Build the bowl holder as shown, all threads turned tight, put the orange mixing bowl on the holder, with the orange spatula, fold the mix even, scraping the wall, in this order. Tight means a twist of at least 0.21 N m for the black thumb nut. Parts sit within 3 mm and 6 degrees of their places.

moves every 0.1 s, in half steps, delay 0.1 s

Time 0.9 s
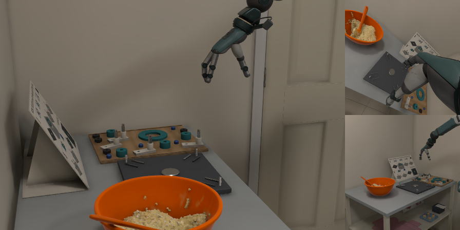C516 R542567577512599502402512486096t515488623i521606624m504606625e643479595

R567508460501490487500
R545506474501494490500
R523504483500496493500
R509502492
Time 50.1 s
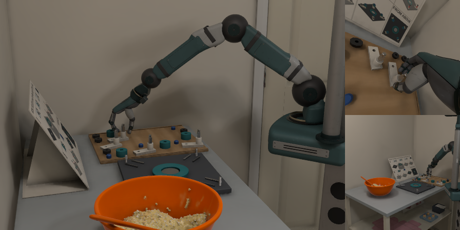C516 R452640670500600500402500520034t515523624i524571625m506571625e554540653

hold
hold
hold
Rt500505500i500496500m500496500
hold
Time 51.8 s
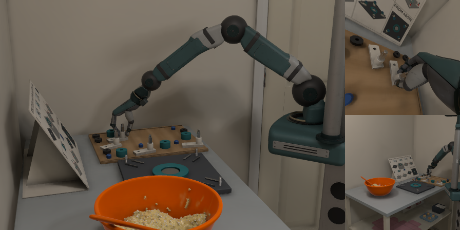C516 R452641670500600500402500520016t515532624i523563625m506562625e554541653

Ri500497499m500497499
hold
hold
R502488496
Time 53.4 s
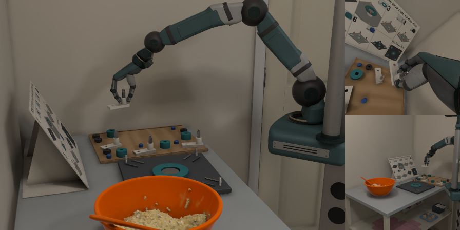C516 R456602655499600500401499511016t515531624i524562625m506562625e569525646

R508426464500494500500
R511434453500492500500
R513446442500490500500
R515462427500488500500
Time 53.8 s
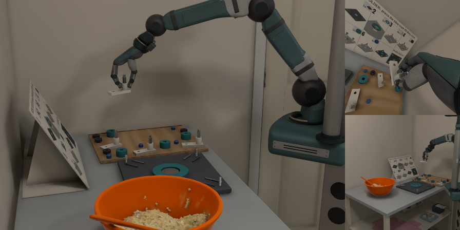C516 R458587647500600500400500506016t515531624i524562625m506562625e574521643

R520478412500484500500
R523488398500482500500
R526496391499482498500
R526498387499480498500t500506498
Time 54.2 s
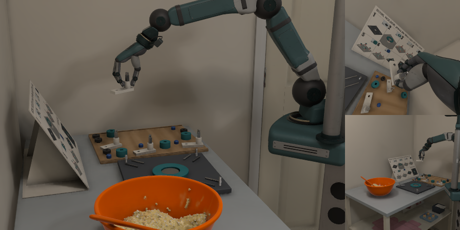C516 R462583628499600500400499495016t516531624i524562625m506562625e578519638

R525500385500480500500t500507498i499497499
R527500384500480500500
R527500384500480500500m500497499
R528502386500480500500
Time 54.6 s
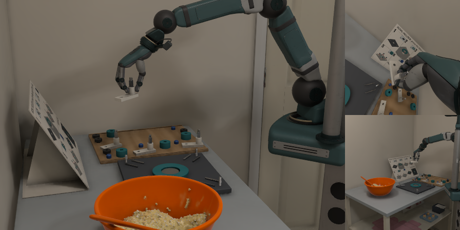C516 R467583605500600500402500480015t515532624i524562625m506562625e581518633

R526504391500480500500
R524514402500482500500
R520526415498486501500
R518542430498488501500
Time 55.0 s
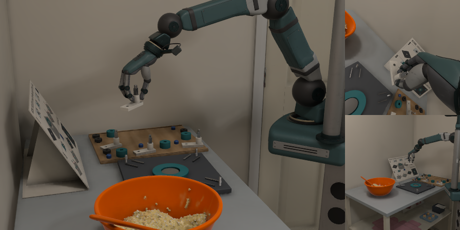C516 R472585585500600501406500467015t515532624i523562625m506562625e581518627

R514552444500490500500
R511558458499494498500
R510564463499494498500
R509568466500494500500
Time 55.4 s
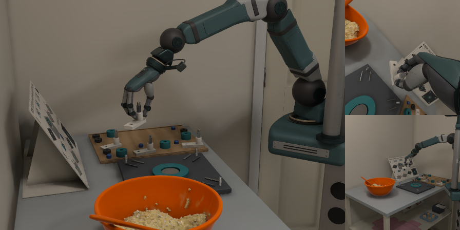C516 R475596574500600500408500461015t515532624i523562625m506562625e579520623

R509568466498494501500
R508568467498494501500
R508566467500494500500
R508566467500494500500
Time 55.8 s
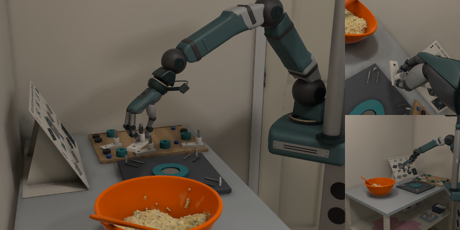C516 R476610567500600500410500457015t515532624i523562625m506562625e575524619

R508568467500494500500
R510566468498494501500
R509562469498496501500
R507548477500496500500
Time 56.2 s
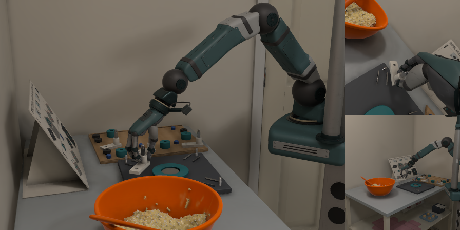C516 R478624560500600500412500453015t515532624i523562625m506562625e570528614

R505532485
R504514491
R502504496498500501500
hold
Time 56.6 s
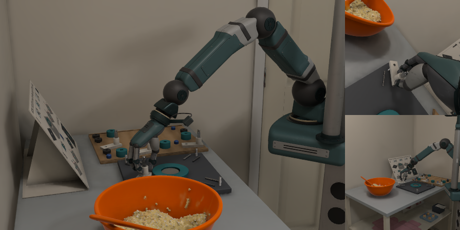C516 R479630557500600500412500452015t515532624i523562625m506562625e568532611

hold
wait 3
R500504504t500505499
R501510506
R500514504t500504499m500498499
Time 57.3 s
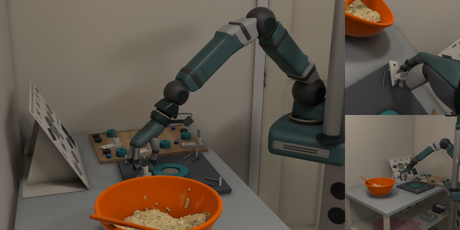C516 R479631558500600500412500452016t515532624i523562625m506562625e568532611

R501516502i500498500
R500516500500500500500t500503500i500499500
R500516500
R503514498
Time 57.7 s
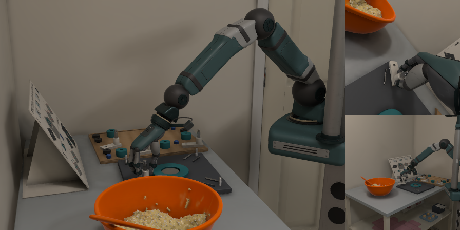C516 R479634558500600500412500452016t515531624i524563625m506562625e567533611

R510510496500498500500m500499500
R513504494
R513500494500498500500
R510500496
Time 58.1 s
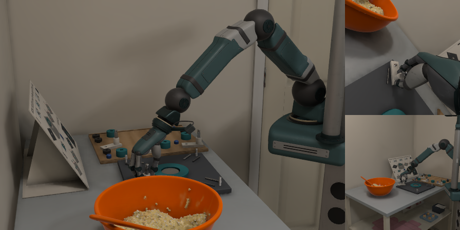C516 R480636558500600500413500451016t515531625i524563625m506562625e567533610

hold
hold
hold
hold
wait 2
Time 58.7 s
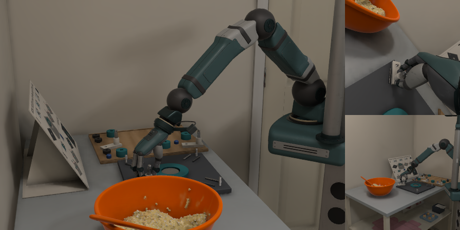C516 R481636557500600500413500451016t516531625i524564626m506562625e567533610

R500504500
R500508500
R500510500
R500510500
R498508501
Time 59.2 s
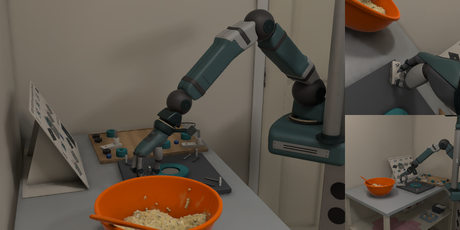C516 R481638557500600500413500451016t516531625i524564626m506562625e567533610

R497506502
hold
Rt500502499
Rt500501500i500499500
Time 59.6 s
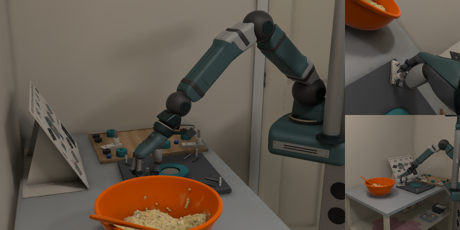C516 R481639557500600500413500451016t516531625i524564626m506562625e566534610

Rt500499500i500501500m500501500
Rt500497500i500504500m500503500
Rt500497500
Ri500502500
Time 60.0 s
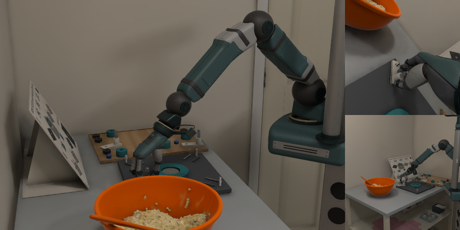C516 R481639557500600500413500451020t516530625i524566626m506564625e566534610

Rt500494500i500504500m500505500
Rt500494500i500504500m500507500
hold
hold
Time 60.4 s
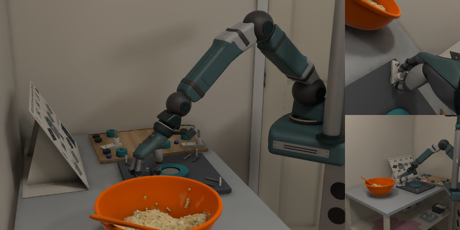C516 R481639557500600500413500451031t515524625i524570626m506569625e566534610

hold
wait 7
R500490500
R500476500
R501454502
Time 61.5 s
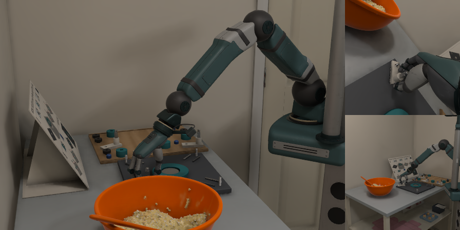C516 R481638557500600500413500451034t515523625i524571626m506571625e566534610

R502438503
R501434513500502500500
R499442529500506500500
R499460555500510500500
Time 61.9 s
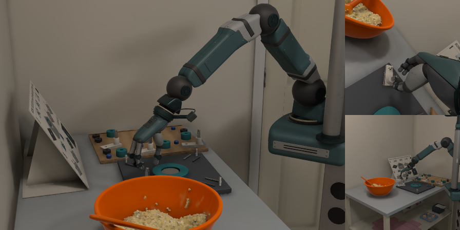C516 R481626559499600500412499452034t515523625i524571626m506571625e571529612

R498478579500514500500
R498492598502516499500
R499498607502518499500
R498500610500518500500
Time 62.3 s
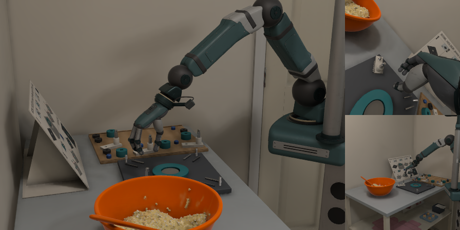C516 R481622576500600500408500461034t515523625i524571626m506571625e575524620

R496500611500520500500
R497500613502520499500
R497500613502520499500
R497500613502520499500
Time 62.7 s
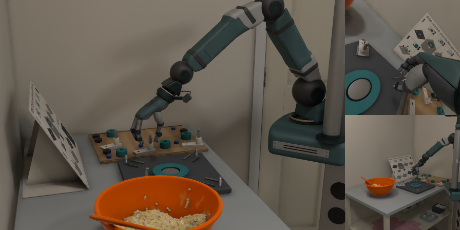C516 R480622598500600500403500474034t515523625i524571626m506571625e578520628

R496500614500522500500
R496500614500522500500
R498502614500522500500
R499504607502520499500
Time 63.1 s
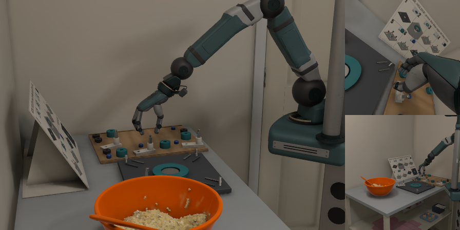C516 R480622621500600499401500490034t515523625i524571626m506571625e579518635

R498510595502518499500
R499524562
R499534529500504500500
R499524510
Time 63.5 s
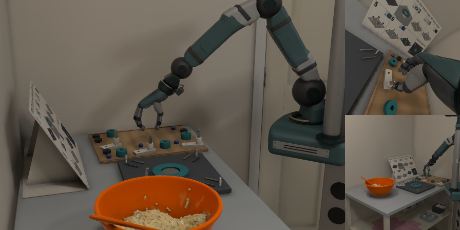C516 R479625636500600500400500500034t515523625i524571626m506571625e579518640

hold
hold
R501500502500500500500
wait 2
R500500500
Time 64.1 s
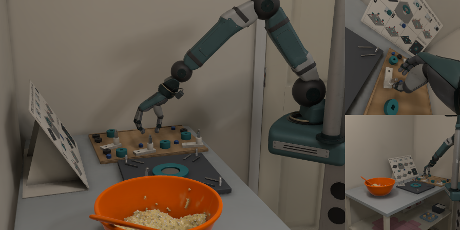C516 R479627637500600500400500501034t515523625i524571626m506571625e577519640

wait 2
R500508500
R500518500
R500532500
R500544500
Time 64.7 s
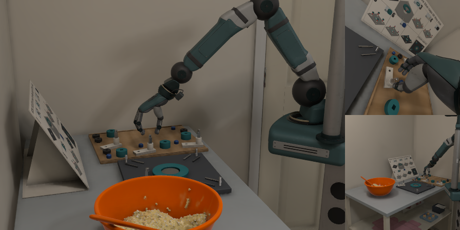C516 R479629637500600500400500501034t515523625i524571626m506571625e576520640

R500548500
R500544500
R500532500
R500522500
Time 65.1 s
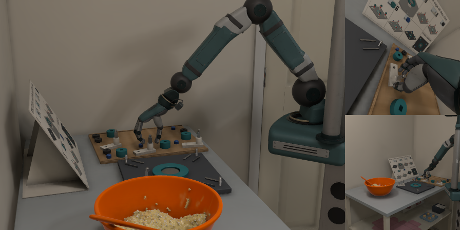C516 R479638637500600500400500501034t515523625i524571626m506571625e571523640

R501512502
hold
hold
hold
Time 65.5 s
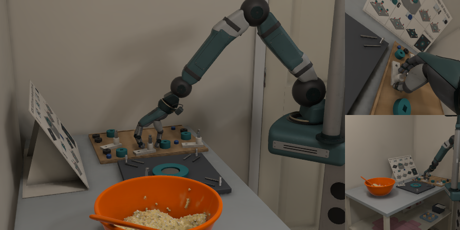C516 R479641637500600500400500501034t515523625i524571626m506571625e569525640

Rt500507500i500494500m500495500
hold
Rt500507500i500494500
Rt500506500i500494500m500495500
Rt500505500i500494500m500495500
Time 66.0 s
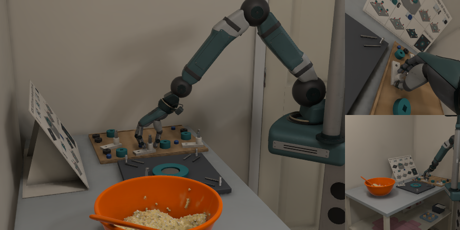C516 R479641637500600500400500501023t515529625i524566626m506567625e569525640

Rt500505500i500494500
Rt500500499i500499499m500495500
Rt500503499i499497499m501500500
Rt500507498i499495499m500499499
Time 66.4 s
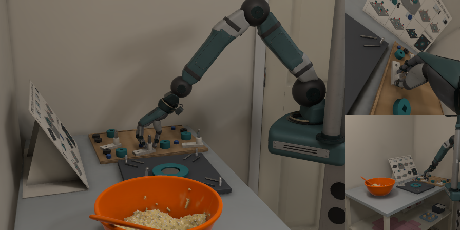C516 R479641637500600500400500501017t515530625i524562626m506562626e569525640

Rt501511498i499494499m500498499
Rt501509498i499495499
hold
hold
R499488498
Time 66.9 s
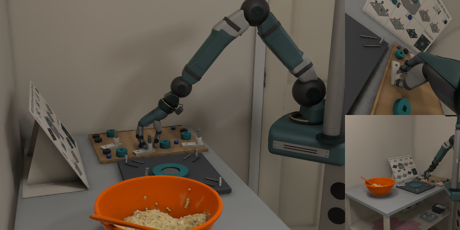C516 R479641637500600500400500501015t515532625i524561626m506562625e569525640

R499472498
R500450496
R498436489500498500500
R487442468500494500500
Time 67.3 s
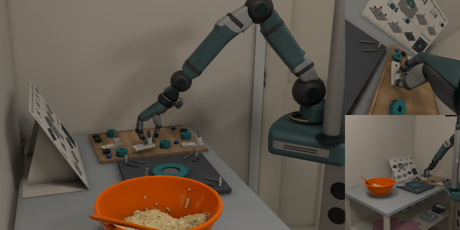C516 R479632636500600500400500500015t515532625i524561626m506562625e574521640

R476458442500488500500
R462480417500484500500
R459496405500482500500
R467514421500486500500
